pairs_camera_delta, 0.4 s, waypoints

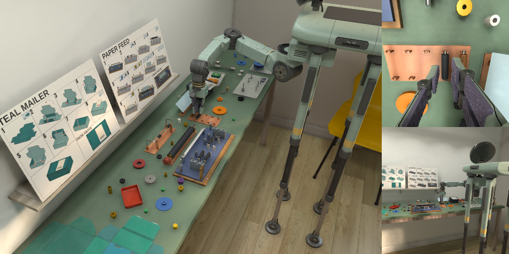R 38 -88 1756, 0 80 60, -91 -26 34, 20. Base. Camera 1826, 0 -80 -61

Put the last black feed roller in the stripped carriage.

position x=+2 y=+17 z=+15
